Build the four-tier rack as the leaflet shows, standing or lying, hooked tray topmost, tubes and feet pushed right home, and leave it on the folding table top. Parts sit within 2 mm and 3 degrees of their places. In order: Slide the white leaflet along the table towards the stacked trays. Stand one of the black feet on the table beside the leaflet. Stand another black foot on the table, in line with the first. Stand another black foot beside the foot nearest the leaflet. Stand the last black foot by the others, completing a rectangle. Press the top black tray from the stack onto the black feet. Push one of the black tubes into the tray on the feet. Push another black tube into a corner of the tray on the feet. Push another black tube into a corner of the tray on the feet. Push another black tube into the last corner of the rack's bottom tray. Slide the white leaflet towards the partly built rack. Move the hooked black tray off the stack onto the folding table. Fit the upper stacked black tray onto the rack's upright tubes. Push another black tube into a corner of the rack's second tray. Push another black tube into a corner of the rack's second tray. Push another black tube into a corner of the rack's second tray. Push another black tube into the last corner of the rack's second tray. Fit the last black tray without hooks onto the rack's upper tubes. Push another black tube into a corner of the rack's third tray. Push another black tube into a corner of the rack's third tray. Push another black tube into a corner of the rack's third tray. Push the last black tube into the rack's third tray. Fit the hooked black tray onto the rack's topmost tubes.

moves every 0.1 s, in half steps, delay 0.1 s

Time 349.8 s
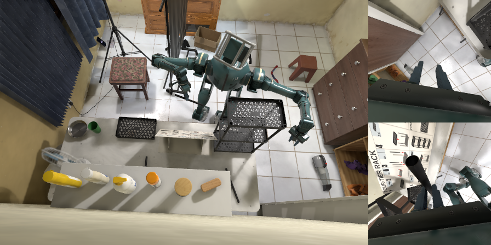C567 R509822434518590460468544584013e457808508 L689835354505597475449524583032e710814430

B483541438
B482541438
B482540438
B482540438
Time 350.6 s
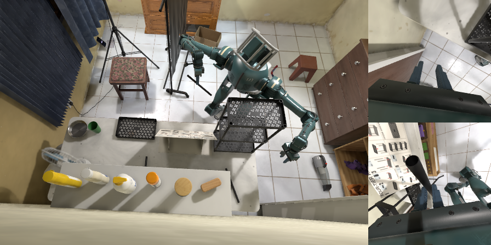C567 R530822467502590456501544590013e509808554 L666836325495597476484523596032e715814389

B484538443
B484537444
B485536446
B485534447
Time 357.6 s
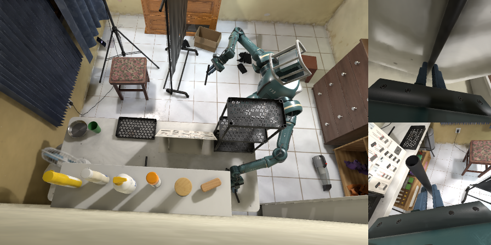C567 R549830494434570472461500592013e611812576 L598891280515585449596500528013e658824331

hold
R500484494500498500500 L500472500
R503468489 L500444500503500501500
R505454484500498500500 L497432511507494508500
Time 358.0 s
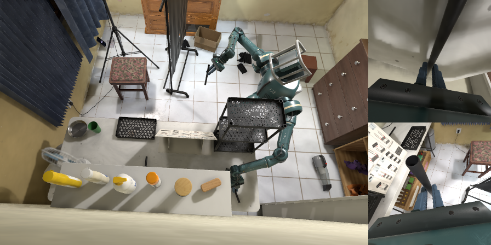C567 R549827493434569471460500592013e610811576 L597887280515585449596500528013e658824331

R506448481 L492432526512490517500
R506446481500498500500 L487422538516486522500
R506446481500496500500 L486414547517484526500e530468494
R506444479 L484410554518484528500
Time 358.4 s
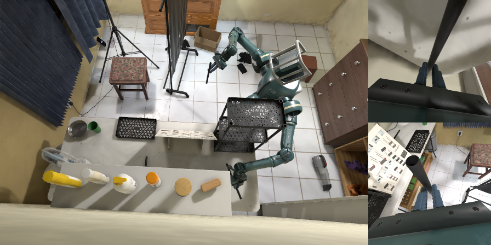C567 R551816489435570470458500591013e606807572 L595871287506591459593511536013e664818329

R506444479 L483410556519484527500
R506444479500498500500e487464475 L481410557522484529500
R505446482 L483412556519482527500
R505446482501498502500 L481412559519482527500
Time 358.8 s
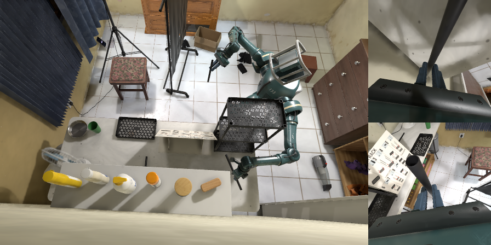C567 R552804484435570469457500590013e603801566 L592850299490595472583524550013e669813328

R506446479501498502500 L481414557519484527500
R506446479500498500500 L482416554519484527500
R506446479500498500500 L481418552519484527500
R505450482500498500500 L482428548517486526500
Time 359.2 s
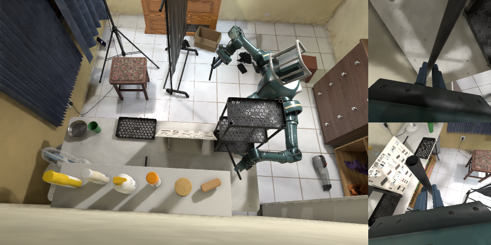C567 R553792480436570468455500590013e600794560 L588831312472595484570531564013e671810328

R505456484500498500500 L485440539514488523500
R504464488 L490458527513490519500
R501476491 L494476515509492514500e510496499
R501488496500498500500 L498490507504496507500e508494499
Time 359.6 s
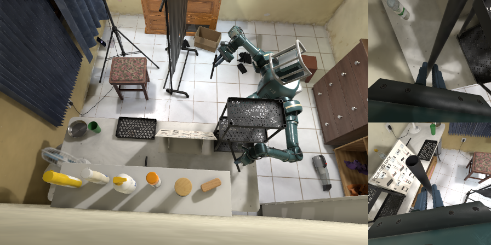C567 R554783477436570467454500589013e599788555 L585820319459590490558535573013e672808328

L499498503
R500500500
hold
hold
hold
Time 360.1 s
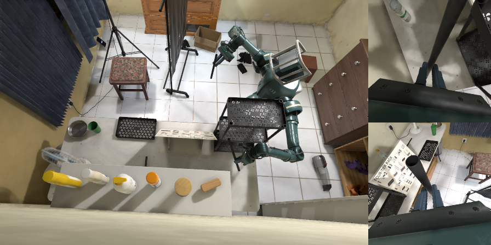C567 R554782476436570467454500589013e598788554 L585819320457590491557535574013e673807328

R500496500 L500496500
R500486500e503482503 L500486500e500486500
R500472500e503468503 L500472500e502470499
R501458502e501460502 L500460500e500460500
R500450500e499454498 L500450500e496454501
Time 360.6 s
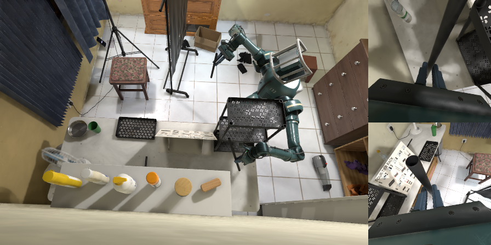C567 R554778476436570467454500589013e599784554 L585816320457590491557535574013e673804328

R500448500e501452497 L500448500e496452501
R500456500e500458500 L500454500e498458501
R500458500e500460500 L500458500e500458500
R500460500e500460500 L500462500e502460499
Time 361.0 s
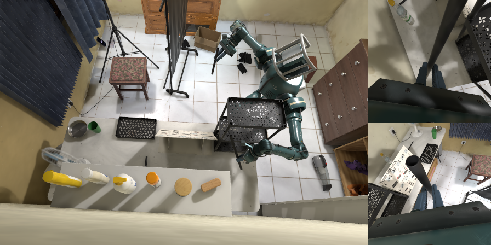C567 R554768476436570467454500589013e599774553 L585805320457590491557535574013e672794328

R500458500e500460500 L500458500e500460500
R500460500e500460500 L500460500e500460500
R500462500e501462502 L500462500e502460499
R500466500e501464504 L500466500e504462499
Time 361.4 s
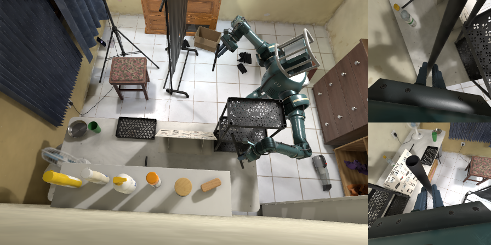C567 R554758476436570467454500589013e599765553 L585795320457590491557535574013e672785328

R500476500e500468506 L500474500e506468498
R500490500
hold
hold
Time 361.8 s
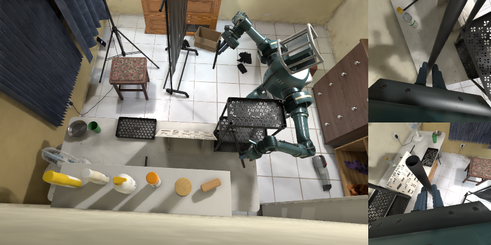C567 R554753476436570467454500589013e599758554 L585790320457590491557535574013e673778328

hold
hold
hold
B501498504
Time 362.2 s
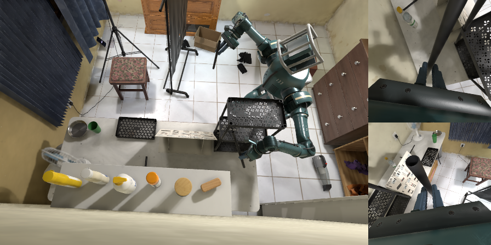C567 R554753476436570467454500589013e599759554 L585790320457590491557535574013e673779328

B503495511
B505491520
B508488528
B510485535
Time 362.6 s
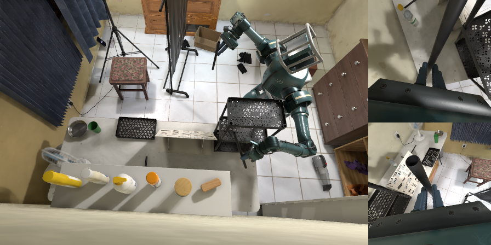C567 R552753474437570465451500587013e594758553 L588790318457590490555535576013e675779329

B512481542
B513478549
B515476555
B517474560
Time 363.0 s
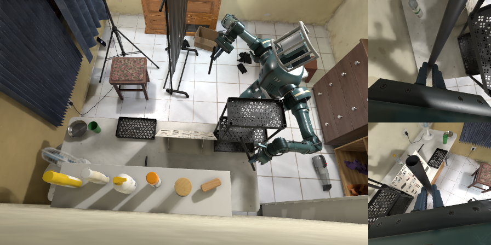C567 R545753464442570457440500580013e577758547 L600790314459590484545535582013e685779336

B519472565
B521470571
B522469574
B522467577
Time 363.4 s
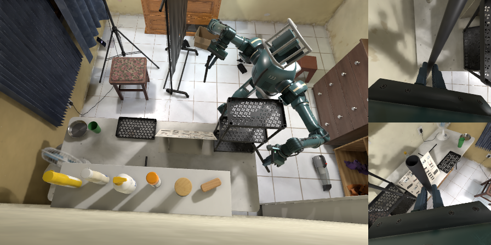C567 R536753446452570447426500567013e551758534 L620790310463590476527535590013e699779348

B523466580
B523466581
B524466581
B524465582
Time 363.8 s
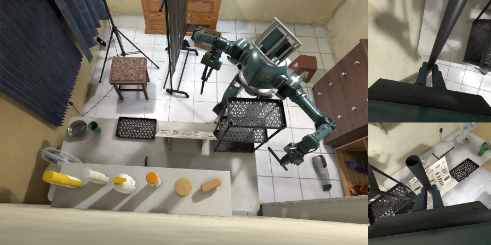C567 R531753422466570437412500547013e524758512 L645790311470590468505535594013e713779367

B523465580
B523466578
B522468576
B521469574
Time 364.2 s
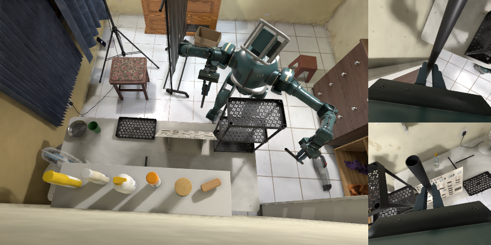C567 R531753398483570430403500524013e502758482 L669790318479590462482535592013e721779389

B520470570
B519472565
B517474560
B515477554
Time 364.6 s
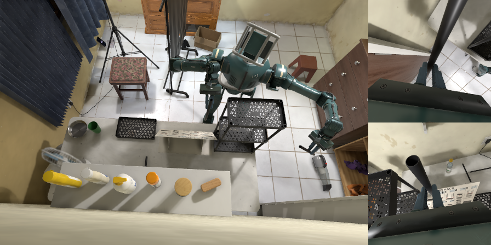C567 R537753377499570428400500502013e490758453 L689790328487590458462535586013e724779409

B513479548
B511482540
B509485533
B507489526
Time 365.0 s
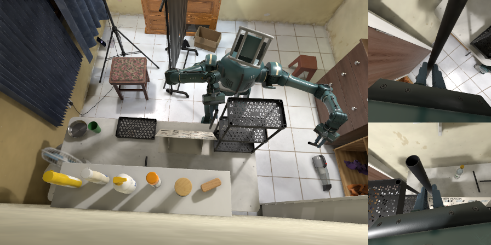C567 R543753363509570429401500487013e485758432 L700790338494590457450535579013e723779424

B505492519
B503496510
hold
hold
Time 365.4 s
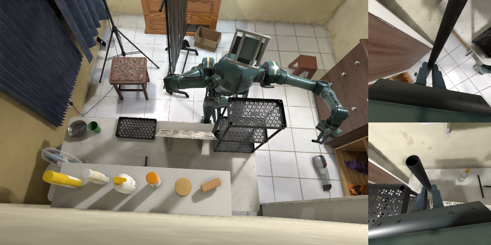C567 R546753358514570430402500481013e484758423 L705790342496590456445535576013e722779429

hold
hold
hold
R504482501 L482482502496496508500
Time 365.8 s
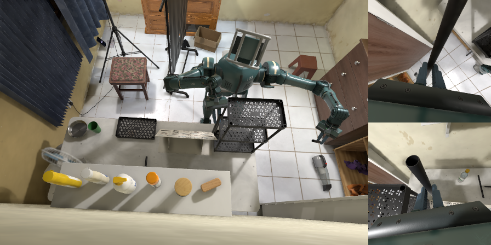C567 R546753358514570430402500481013e485758423 L705790342496590456445535576013e722779429

R509464501 L459460505493494517500
R513450502 L440440509490492522500
R513442500 L430428510490492522500
R515440499 L424422512490492522500
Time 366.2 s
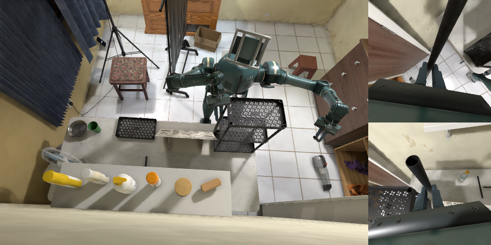C567 R548745358514570430402500481013e488755422 L695780344488586451437531571013e722777428

R517440501 L422420513490492522500
R519440500 L424422512490492522500
R519438500 L422422511490492522500e482468485
R519440500 L422422511490492522500
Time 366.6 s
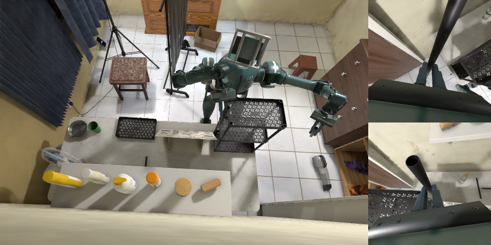C567 R552731358514570430402500481013e496747420 L678763347477580444428525565013e718772424

R521440499 L422422513490492522500
R523442499e547460510 L422424511490492522500
R525442498498498501500 L422424511490492522500
R527442500 L420424512491492524500
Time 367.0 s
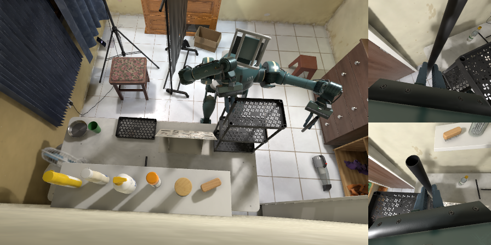C567 R557718358514570430402500481013e507738421 L661746349468571437421516558013e713764420

R531450498 L418428512489490525500e470462487
R534470495 L422438511488490523500
R532490496 L432452510488492523500
R520508498 L451476505492494520500
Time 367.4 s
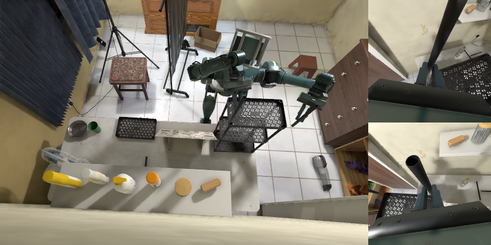C567 R564709357514570430402500480013e519731422 L643731352461560429415506552013e706756416

R508516499 L472500503494496513500
R502514499 L488508502496498508500
R499508498 L496506501
hold
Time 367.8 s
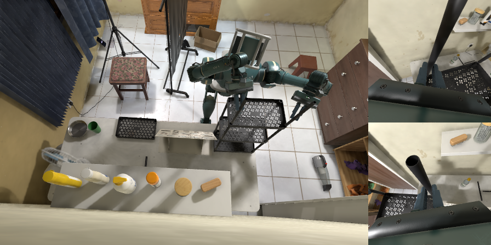C567 R565712357514569429402500480013e519732421 L638730353459553426413500549013e705756416

L500502500
hold
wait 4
R498502501 L503502501
R498504501 L505506503
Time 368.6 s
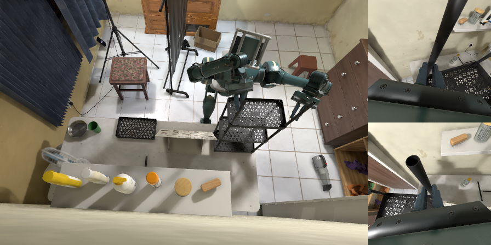C567 R565712357514569429402500480013e518732421 L637731353458553426413500549013e706757415

R498506501 L503508501
R500508500 L500508500
R500508500 L500510500
R498510501 L500510500
